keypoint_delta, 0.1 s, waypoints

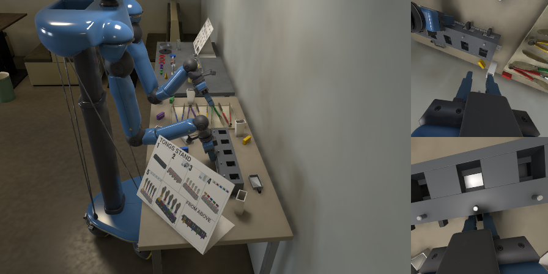R 73 947 1146, 30 95 4, 10 0 -99, 19. L 59 752 1367, 51 83 -22, -6 29 96, 33. Base. Camera 992, 2 58 81, 100 -4 0

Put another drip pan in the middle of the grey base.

R501500500497500514500500486 L502500499498500501498501500 B500500500
